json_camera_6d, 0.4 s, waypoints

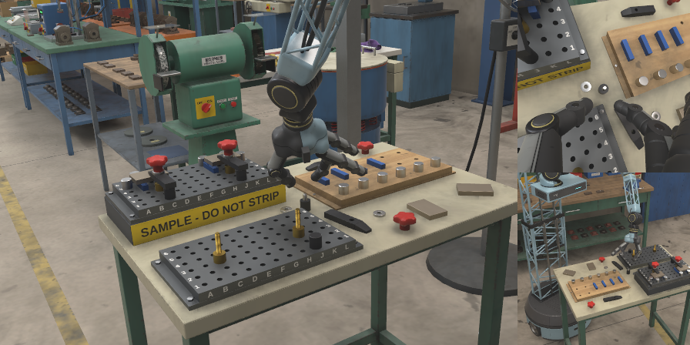R 99 9 1304, 11 63 77, 98 -22 3, 34, tips 0 -30 176, 30 125 157, 0 27 178, -30 125 157. Camera 570, -6 -93 -35
{"arm": {"position": [0.099, 0.009, 1.304], "rotation": [-0.187, -0.744, 0.642, 0.976, -0.217, 0.033], "gripper": 0.034, "thumb": [0.000, -0.030, 0.176], "index": [0.030, 0.125, 0.157], "middle": [0.000, 0.027, 0.178], "ring": [-0.030, 0.125, 0.157]}}

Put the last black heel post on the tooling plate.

{"arm": {"position": [0.106, 0.037, 1.354], "rotation": [-0.083, -0.872, 0.482, 0.989, -0.131, -0.066], "gripper": 0.034, "thumb": [0.000, -0.030, 0.176], "index": [0.030, 0.125, 0.157], "middle": [0.000, 0.027, 0.178], "ring": [-0.030, 0.125, 0.157]}}
